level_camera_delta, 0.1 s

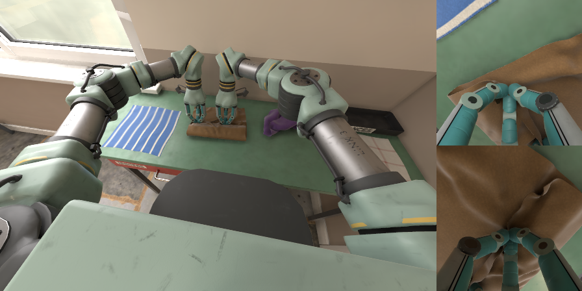R 33 487 457, -1 98 -21, -6 -21 -98, 0, tips 0 -8 148, 7 3 149, -2 4 148. L -94 486 469, -1 98 -20, 6 20 98, 0, tips 0 7 148, 7 -5 148, -8 -4 148. Base. Head 10 56. Camera 1248, 0 83 56, 100 0 0

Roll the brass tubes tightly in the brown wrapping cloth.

R500500494500500500552t500532476i460478459m537477460 L499501495500500500549t500466475i461524461m538521463
